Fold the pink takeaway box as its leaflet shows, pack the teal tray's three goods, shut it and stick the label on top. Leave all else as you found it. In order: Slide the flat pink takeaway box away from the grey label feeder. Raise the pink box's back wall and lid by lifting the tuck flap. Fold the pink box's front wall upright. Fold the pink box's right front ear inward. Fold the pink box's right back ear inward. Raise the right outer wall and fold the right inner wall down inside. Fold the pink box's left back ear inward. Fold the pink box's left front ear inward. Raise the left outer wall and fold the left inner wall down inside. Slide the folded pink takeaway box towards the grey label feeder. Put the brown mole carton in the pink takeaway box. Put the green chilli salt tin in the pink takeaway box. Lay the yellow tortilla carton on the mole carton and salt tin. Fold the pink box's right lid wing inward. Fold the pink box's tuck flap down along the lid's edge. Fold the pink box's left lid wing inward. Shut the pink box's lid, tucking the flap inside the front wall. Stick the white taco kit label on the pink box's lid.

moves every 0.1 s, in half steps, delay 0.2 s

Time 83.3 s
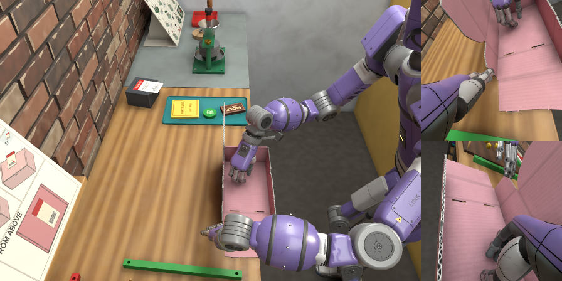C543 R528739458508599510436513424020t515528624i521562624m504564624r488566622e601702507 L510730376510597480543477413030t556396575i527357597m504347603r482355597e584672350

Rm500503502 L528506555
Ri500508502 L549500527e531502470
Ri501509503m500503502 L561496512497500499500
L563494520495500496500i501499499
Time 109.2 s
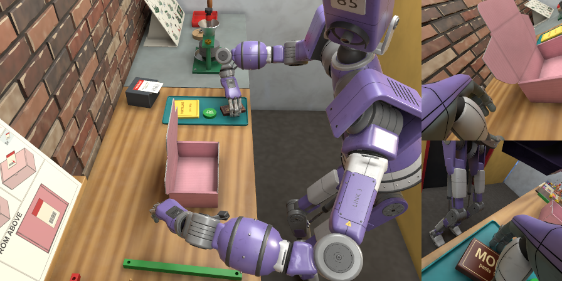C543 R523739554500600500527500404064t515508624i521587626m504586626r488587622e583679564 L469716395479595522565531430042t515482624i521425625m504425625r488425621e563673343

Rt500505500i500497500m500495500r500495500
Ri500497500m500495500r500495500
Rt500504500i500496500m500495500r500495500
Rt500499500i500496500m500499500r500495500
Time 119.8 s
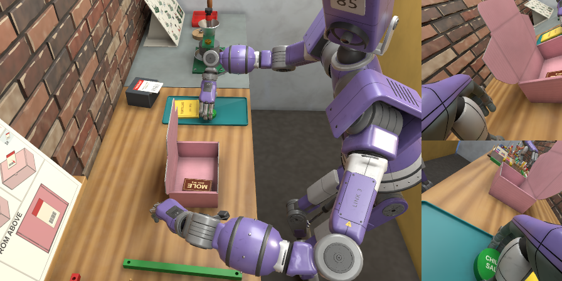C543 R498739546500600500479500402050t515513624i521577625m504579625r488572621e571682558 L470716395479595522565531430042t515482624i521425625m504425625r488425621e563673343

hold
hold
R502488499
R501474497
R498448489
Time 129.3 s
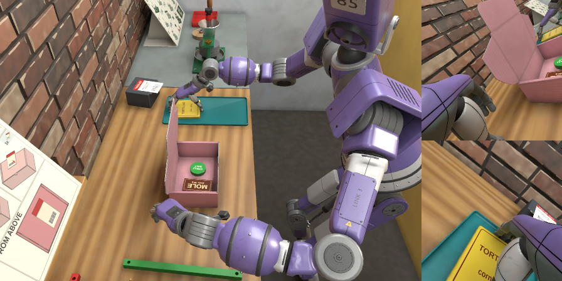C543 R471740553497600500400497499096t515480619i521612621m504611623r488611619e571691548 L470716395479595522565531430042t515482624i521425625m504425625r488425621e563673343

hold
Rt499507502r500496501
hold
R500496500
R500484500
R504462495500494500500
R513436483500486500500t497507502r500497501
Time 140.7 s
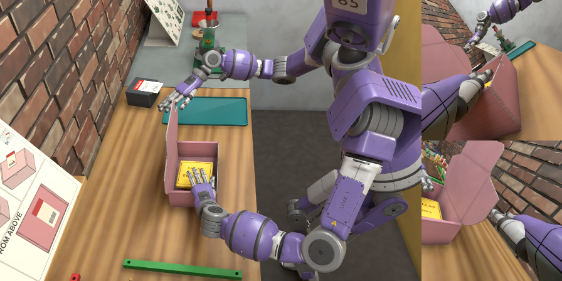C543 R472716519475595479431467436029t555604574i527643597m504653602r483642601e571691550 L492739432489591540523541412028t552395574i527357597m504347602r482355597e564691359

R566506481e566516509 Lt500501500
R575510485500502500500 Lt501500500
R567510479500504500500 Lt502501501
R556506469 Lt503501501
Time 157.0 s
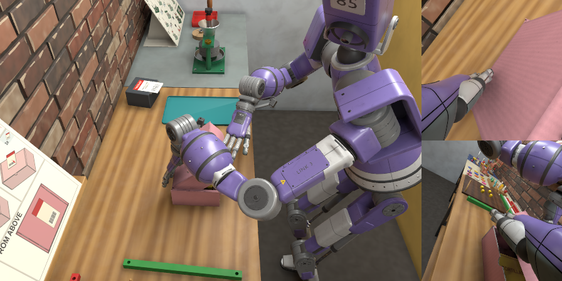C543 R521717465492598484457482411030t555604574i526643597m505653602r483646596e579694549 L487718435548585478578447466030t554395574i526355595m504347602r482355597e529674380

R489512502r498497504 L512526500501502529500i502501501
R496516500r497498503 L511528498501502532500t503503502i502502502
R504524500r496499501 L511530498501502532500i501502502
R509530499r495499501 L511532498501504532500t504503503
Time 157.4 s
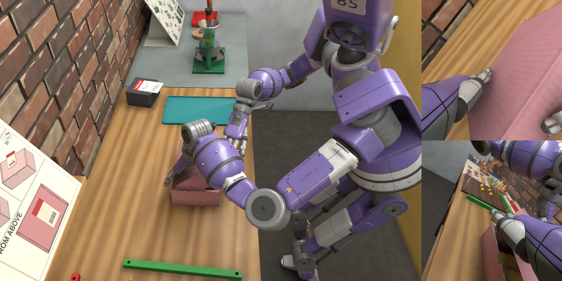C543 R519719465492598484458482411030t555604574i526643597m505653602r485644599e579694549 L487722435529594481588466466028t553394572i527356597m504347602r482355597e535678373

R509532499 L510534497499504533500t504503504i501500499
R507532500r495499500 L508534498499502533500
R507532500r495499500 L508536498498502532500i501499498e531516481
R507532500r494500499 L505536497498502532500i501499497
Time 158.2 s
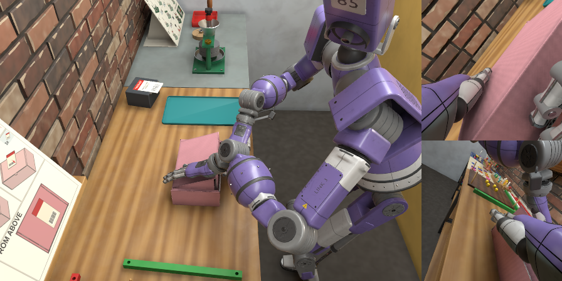C543 R524731465493599484458483411030t555604574i526643597m505653602r482643600e585696548 L486731436482597484593512466027t553394572i527358597m504347602r482355597e548685365

Lt507506506i499502503
R497498502r496502497 Li500501503
R509490527r496502498 L505514497495502499500t507506506i500500501
R524478560r496502497 L508514498495504499500t508506505i500499500
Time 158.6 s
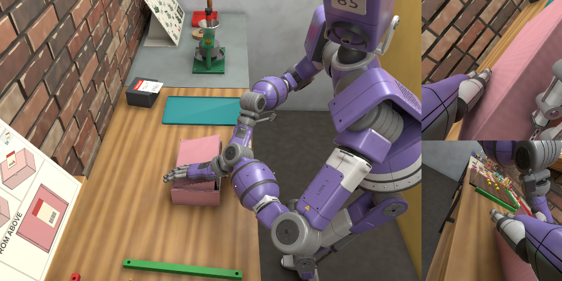C543 R524731465493599485458483411030t555604574i526643597m505653602r482643600e585696548 L486731436481597485593513466028t553394573i527357597m504347602r482355597e548686365

R526464594r497502497 L525496499503518493500t508507505
R517454614r501501499 L547468497514538485500t509507505
R503450622498504501500r503500500e535380589 L560448494521552480500
R493450623497508502500e536368579 L563442492524556481500t500499499
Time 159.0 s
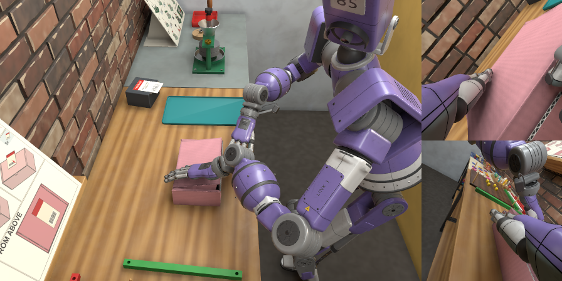C543 R528725482492598484457482411030t555604574i526643597m505653602r479646596e592682563 L491729436483598492589511456034t559400578i527356597m504347602r482355597e551683359

R466454611487522510500r502499501 L569458487517560485500t495495497
R433458598478538518500 L571478478508562493500t494495497
R414462594474550523500 L565494477503556498500t496497498
R410464591472552524500 L554506481502546499500
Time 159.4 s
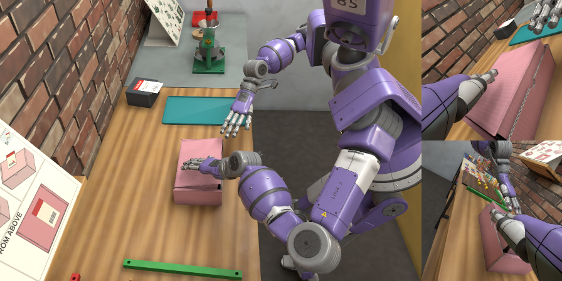C543 R523716502486597479449475418030t555604574i526643597m505653602r482645597e599658576 L503721435492599507569510428032t559398576i527356597m504347602r482355597e556668345

R425470578477544521500 L535524493500528500500t500500499
R447478560484534516500 L518540503500512500500
R471488534492520510500 L510550508t499500500
L507550508i500502502
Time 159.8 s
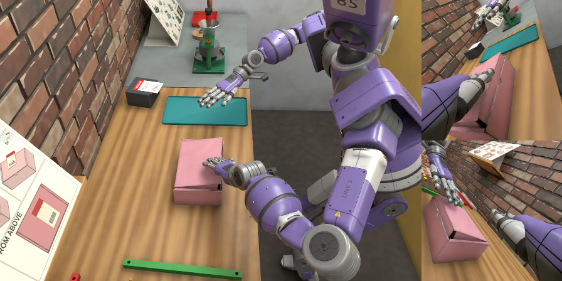C543 R505709518464588471432453444030t555604574i526643597m505653602r482645598e604659575 L513724432494599509547511412030t556396574i527356597m504347602r482355597e558665341

R498502501 L506536506
Li500500499m501501502
L501504502i500499499m502501502
Li500499498m503502503
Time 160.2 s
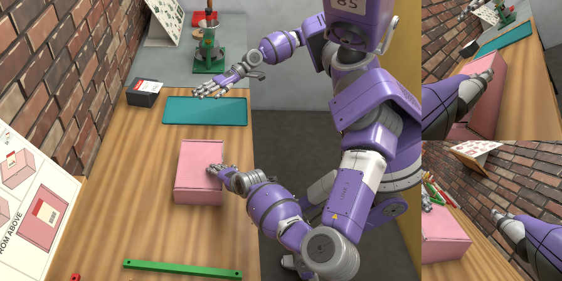C543 R503708521460587471430450449030t555604574i526643597m505653602r482645598e605660575 L514731434494599510547512412030t555396574i527358599m503346600r482355597e559668343

Lm503502502
Rt507495503i500497504m500499501 Lm503503503
Rt522473517i498488513m500491509r501496504
Rt518444535i496479519m499474518r503487512
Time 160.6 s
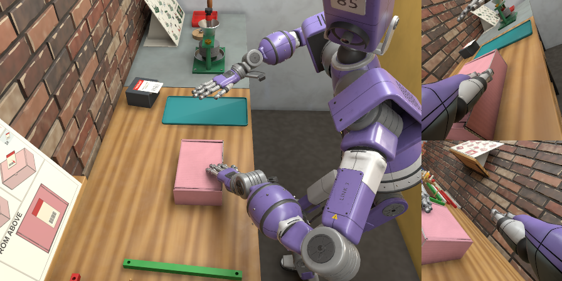C543 R503708521460587471430450449030t555604574i526643597m505653602r482645598e605660575 L514732434494599510547512413031t555396574i527357597m503345600r482355597e559669343

Rt488419545i496472520m499463519r504475518 Lm503503504
Rt442411532i497480512m500465512r504471517
Rt448440515i498484508
Rt465468499r501487505 Lm503504504
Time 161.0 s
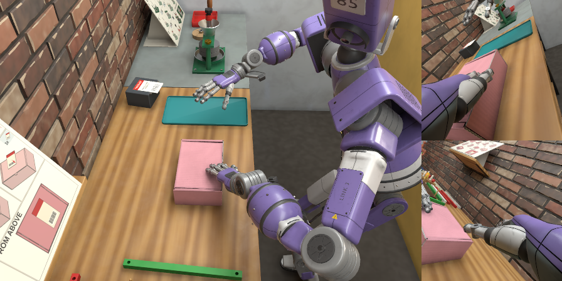C543 R503708521460587471430450449080t553519624i522614621m504615624r486619616e605660575 L514732434494599510547512413031t555396574i527357596m504345600r482355597e559669343

Rt487489497
Rt493496498 Lm503504504
Lm503504505
hold
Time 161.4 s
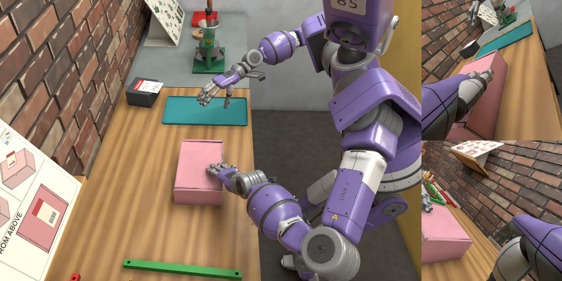C543 R503708521460587471430450449096t516488623i521606624m504607625r487607621e605660575 L514731434494599510547512413030t555396574i527357596m504346601r482355597e559669343

R484504524499510505500t499511501i500491501m500494500r500493500 L501488497496504498500
R458510565496526516500t500516502i500486501m500488500r500488500 L499464491496508498500e489468490
R439514593496538524500t500517501i500487500m500487500r500487500 L480456475499514498500
R438516595497540525500t500514500i500489500m500487500r500487500 L446466453504522500500m499499499
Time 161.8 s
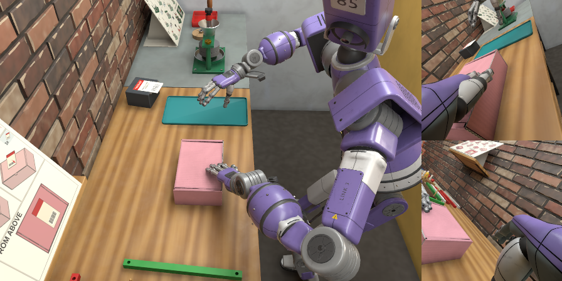C543 R499708527453584473429446455086t515498624i521596626m504600625r487599621e606665573 L514729433495599510545511411029t555396574i527357596m507349605r482355597e558666342

R438516595497540525500t500512500i500488500m500487500r500487500 L418482437507526500500m498497497
R437516596497542525500t500511500i500487500m500488500r500487500 L401486429509528504500
R434518600497542525500t500505500i500494500m500488500r500489500 L398488428509530504500m499499498
R431518600498544527500t500503500i500495500m500495500r500495500 L414488438511528503500m499499498
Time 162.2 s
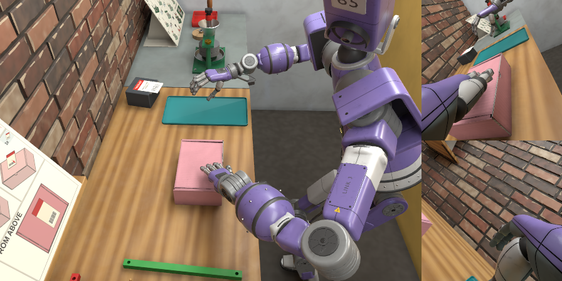C543 R485711547433573487430432478053t515514624i521580625m504583625r487582621e606685560 L500724421496599514529515406030t555396574i527357596m505347603r482355597e555658340

R426524594496546528500t500502500m500496500r500497500 L431490451508522502500m499500499
R410538568496546528500t500507500i500495500m500499500e371584356 L458494469505512501500
R394554538496546528500t500499500i500499500e332556333
R409550508496536521500t500505499i500496499m500498500
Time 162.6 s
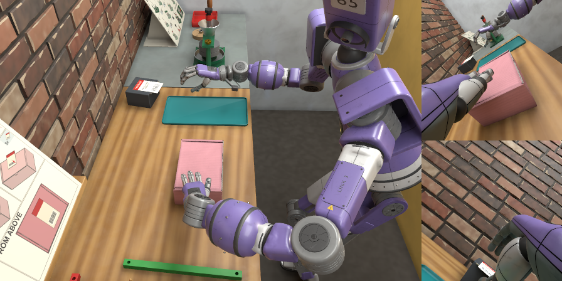C543 R469716566420559507441419501042t515519624i521575625m504576625r487576621e589704536 L485721411497598521514521403030t555396574i527357596m504347602r482355597e550661345

R441530496498522513500t500498500i500501500m500499500 L500500500498500501500
R474514499501512506500
R491506501501506502500
R498502501
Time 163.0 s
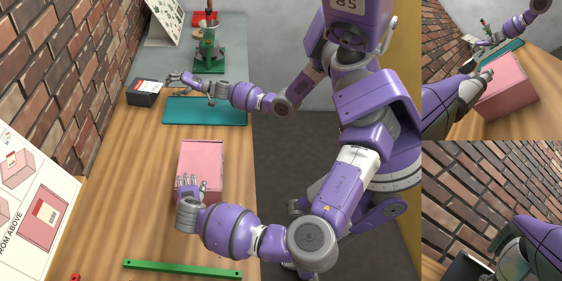C543 R455723568416550521452413512040t515519624i521574625m504575625r487576621e566705516 L485721411497598521514521403030t555396574i527357596m504347602r482355597e550661345

hold
R497498502t500502500i500498500m500498500r500498500
R481500507t500505500i500495500m500496500r500495500
R461502512m500496500
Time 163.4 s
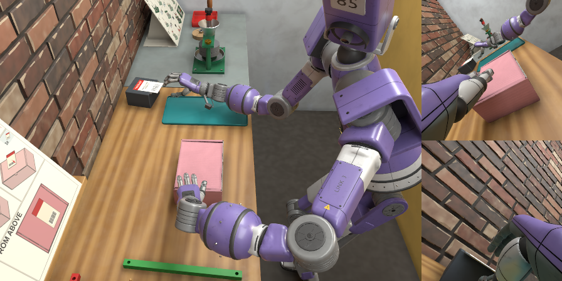C543 R455723568416550522451413512042t515519624i521575625m504575625r487576621e566705516 L485721411497598521514521403030t555396574i527357596m504347602r482355597e550661345

R455504511t500504500i500495500m500496500r500495500
R459504509t500504500i500495500m500496500r500495500
R468504510t500504500i500495500m500496500r500495500
R475500508t500504500i500495500m499496500r500495500
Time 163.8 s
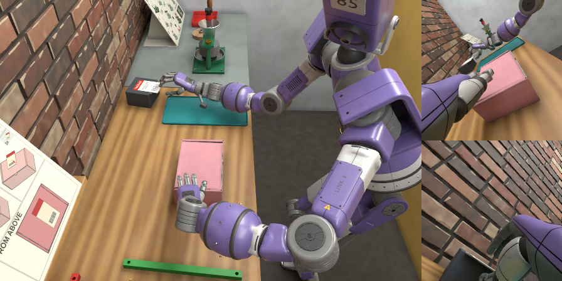C543 R447723569416550522451413512031t515524624i521568625m504570625r487570621e556699518 L485721411497598520514521403030t555396574i527357596m504347602r482355597e550661345

R484500505t500504500i500495500m499496500r500495500
Rt500504500i500495500m500496500r500495500
Rt500504500i500495500m500496500r500495500
Rt500504500i500495500m500496500r500495500
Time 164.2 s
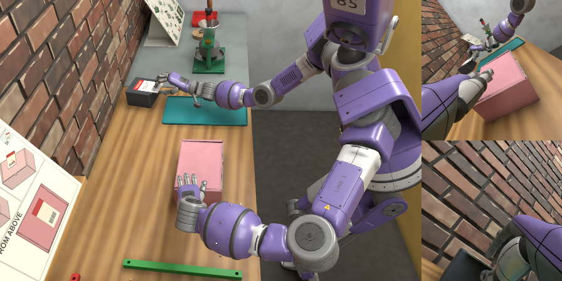C543 R443723571416550522451413512020t515528624i521562625m504565625r487563621e552696521 L485721411497598520514521403030t555396574i527357596m504347602r482355597e550661345

Rt500504500i500495500m500496500r500495500
Rt500505500i500494500m500495500r500495500
Rt500505500i500494500m500495500r500495500
Rt500505500m500495500r500495500
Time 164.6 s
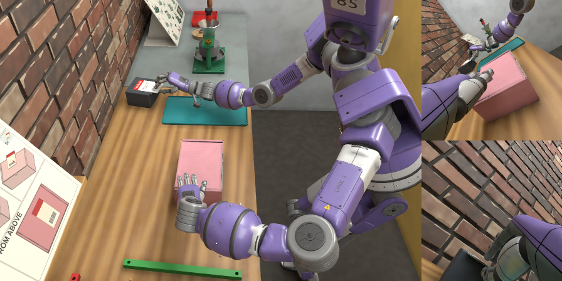C543 R443723571416550522451414512009t515533624i521556626m504560625r487557622e552696521 L485721411497598521514521403030t555396574i527357596m504347602r482355597e550661345

Rt500505500m500495500
R500502500t499500500m500495500
Rt500504498i500495498m500500499r500496500
R500500500t501509497i500493497r500496500
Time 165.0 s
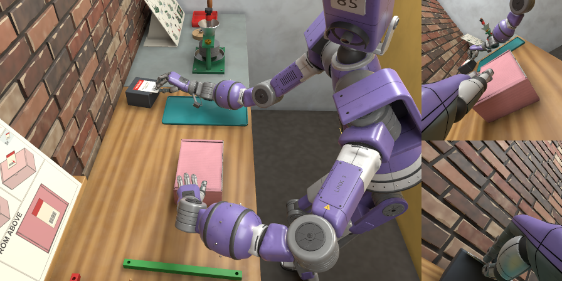C543 R443723571416550522451413512001t515537625i521553626m504553625r487551622e552696521 L485721411497598521514521403030t555396574i527357596m504347602r482355597e550661345

R508490498t501514496i499491497m500500499
R517478497i499492497m500499499r501497499
R529460494t501511496i499491496m500498499r501496498
R539440491t501508497i499489496r501496498
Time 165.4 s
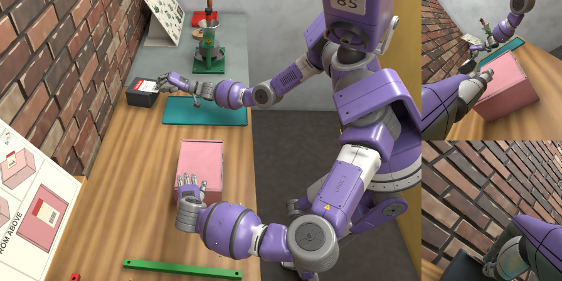C543 R443722571416550522451413512000t515540624i521552626m504553624r487549623e554698519 L485721411497598520514521403030t555396574i527357596m504347602r482355597e550661345

R549426489t501506498i499491497m500499501r500498499e597536533
R557416487t502505499i499493498m500500501e620518584
R560416471t502507497
R561426447499498503500t503509497
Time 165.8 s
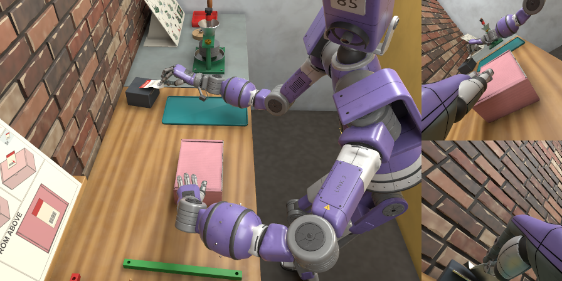C543 R454708569417551522451414512000t514540624i520549625m504552624r488546621e573705527 L485721411497598521514521403030t555396574i527357596m504347602r482355597e550661345

R555458413498494501500t503511496i500494497
R545482389498492501500e554490524
R538494381498492501500m500499499e536514483
R537496380500494500500t503509497i499492497
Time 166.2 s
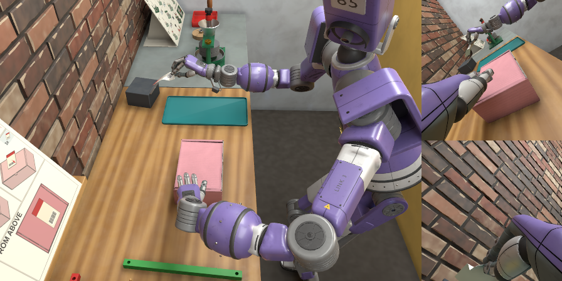C543 R464698556416551520451414511000t514540624i521550625m504552624r487546621e592697548 L485721411497598521514521403030t555396574i527357596m504347602r482355597e550661345

R538496381501494502500
R538498381501492502500
R538496381500492500500t503507497i499493497m501500500e519524461
R538496381500492500500t503506498m500501500e517526455
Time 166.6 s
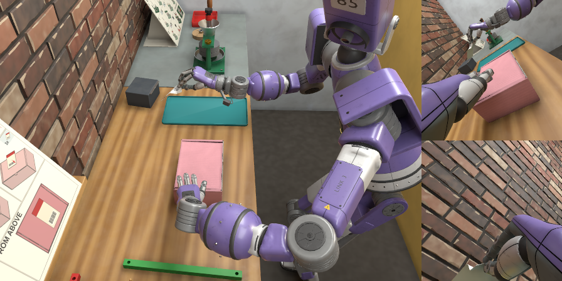C543 R473697531415550516451413510000t515541624i521550625m504551624r487546621e598701543 L485721411497598520514521403030t555396574i527357596m504347602r482355597e550661345

R540498380500492500500t503505498i499495498e515528447
R539498383500492500500t502503500i500496499m500501501r500501500
R539498379500492500500m500501501
R537496380500492500500
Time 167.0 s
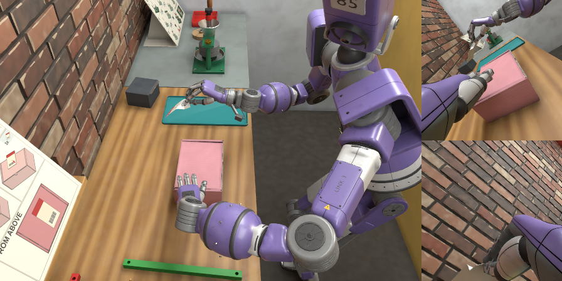C543 R481697507414550512450414507000t515540624i521550625m504552624r488546621e601706533 L485721411497598520514521403030t555396574i527357596m504347602r482355597e550661345

R538500381500492500500t502504499
R537504382500494500500
R536514381500492500500
R531522385500492500500e490508457
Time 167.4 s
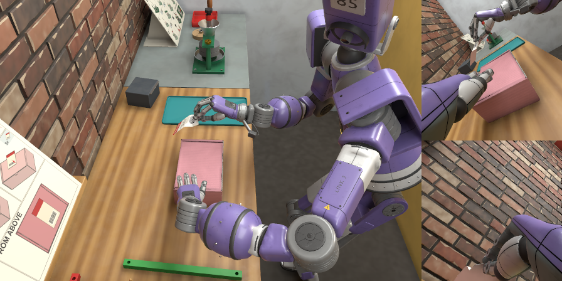C543 R491697479414550507450413504000t515540624i521550625m504553625r487548621e603710519 L485721411497598520514521403030t555396574i527357596m504347602r482355597e550661345

R519518423e480502486
R508508470t503506498e485500502
Rt503507497i499495498m500499499
Rt503504499i499496499m501500500
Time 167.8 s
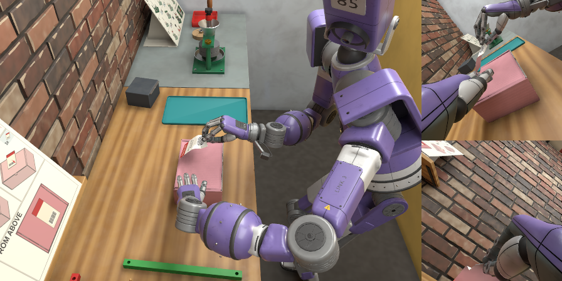C543 R495700463413550505450413502000t515540624i521550625m504553625r487548621e602711513 L485721411497598521514521403030t555396574i527357596m504347602r482355597e550661345

hold
Rm500501500
hold
R498500501
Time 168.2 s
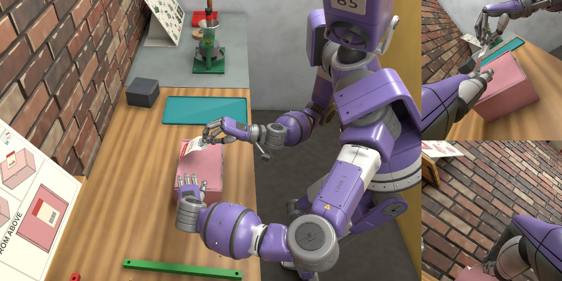C543 R495700463414550504450413502000t515539625i521549625m505553624r487548621e602711513 L485721411497598521514521403030t555396574i527357596m504347602r482355597e550661345

hold
hold
hold
R501510497500498500500
R504522495 L500500504
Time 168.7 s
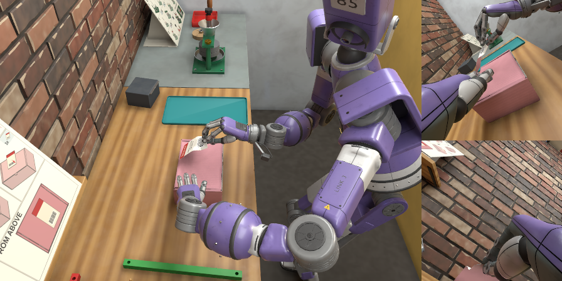C543 R495700463414550504450413502000t515539625i521549625m504553624r487548621e601711513 L485721411497598521514521403030t555396574i527357596m504347602r482355597e550661345

R504530495500496500500 L499506526504504500500
R506530494500496500500 L501512556510506501500
R510530497 L502522590515508502500
R515530498 L501528611520510502500e469544554
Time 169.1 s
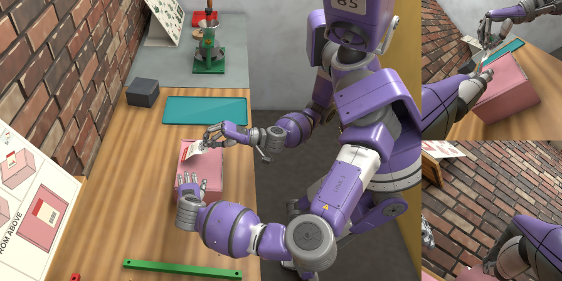C543 R496705462413550502450413501000t515539625i521549625m504553624r487548621e602711515 L485722416497597524512524404030t555396574i527357596m504347602r482355597e548664347

R518532499 L503528610519510500500e468544559
R518534499 L501522595517510501500e475538555
R516534500 L502514555
R513532499 L500508523
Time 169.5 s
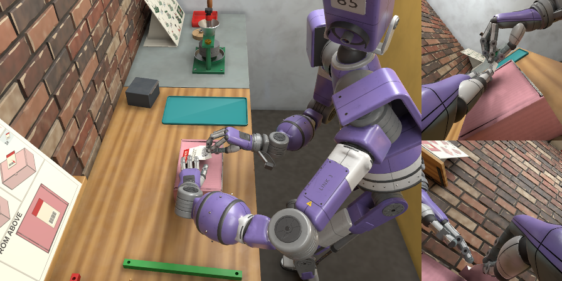C543 R499711462413550502450413501000t515539625i521549625m504553624r487548621e605711516 L485728438499593536505536407030t555396574i527357596m504347602r482355597e542672358

R506520499 L500522516
L502542527
L504550526
L501546513
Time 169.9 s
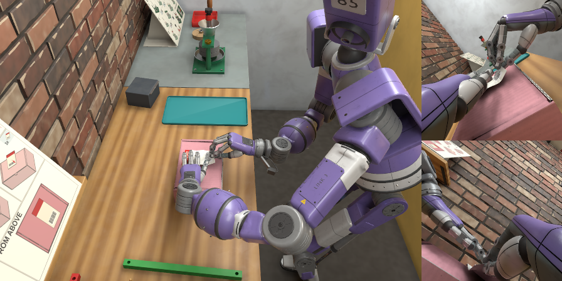C543 R501716461413550502450413501000t515539625i521549625m504553624r487548621e605710517 L485732444499593537504537407030t555396574i527357596m504347602r482355597e541676363

R500500500 L500538504
Rt503507497i500498499 L501536502m500501501
Rt503508497m500499500 L503530501t499500500i500503505m500501502
Rt503509497 Lt499500501i500505507m500501502r499502502
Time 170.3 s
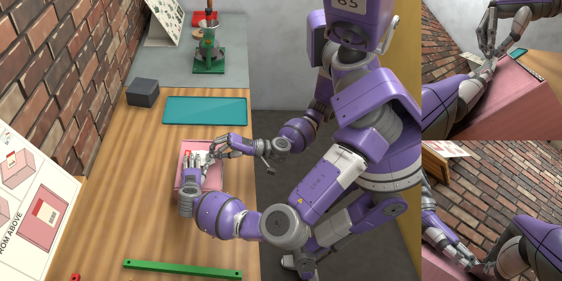C543 R501716461413550502450413501000t515538625i521548625m504553624r487548621e605710517 L485739446498592540504540408032t554395573i527353591m504344599r483353594e541680367

Rt503510497i500497499 Lt500500501m500503504r499502503
Rt504511497m500499500 L503518501t500500501i500506508m500504506r499503504
Rt503509497i499498499 Lt502501501m500505507r499503505
Rt501502499i499499500 Lm500507508r499505507
